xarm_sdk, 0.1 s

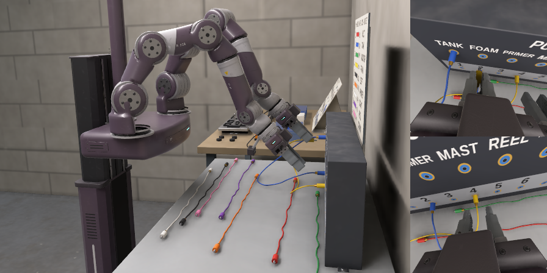R 546 -38 128, 70 0 -72, 0 -100 1, 29. L 561 105 185, 70 7 -71, 1 -100 -9, 12. Base. Camera 622 -1364 510, -27 94 -21, 96 27 -3
right.set_servo_cartesian([545.7, -37.6, 127.9, 179.5, -44.1, 0.5])
right.set_gripper_position(263)
left.set_servo_cartesian([560.8, 104.9, 185.2, -173.1, -44.5, -4.3])
left.set_gripper_position(111)
base.move(0.0, 0.0, 0.0)

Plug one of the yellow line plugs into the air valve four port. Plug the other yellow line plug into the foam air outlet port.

right.set_servo_cartesian([545.3, -37.4, 128.2, 179.4, -44.1, 0.6])
left.set_servo_cartesian([567.7, 103.2, 183.4, -173.1, -44.4, -4.2])
left.set_gripper_position(4)
